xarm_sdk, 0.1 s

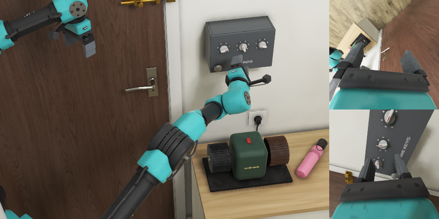R 958 -135 1193, 85 52 13, 31 -28 -91, 51. L 495 191 1384, 0 0 -100, 7 100 0, 94. Camera -330 -946 2232, 56 53 -64, 65 -75 -5
right.set_servo_cartesian([957.9, -135.3, 1192.9, -81.6, -23.3, -61.9])
right.set_gripper_position(460)
left.set_servo_cartesian([494.5, 191.4, 1384.4, -179.9, 0.0, 175.9])
left.set_gripper_position(850)

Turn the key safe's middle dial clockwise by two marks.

right.set_servo_cartesian([940.5, -154.2, 1191.7, -81.5, -23.3, -61.7])
right.set_gripper_position(781)
left.set_servo_cartesian([494.5, 191.6, 1384.3, -179.9, 0.0, 175.9])
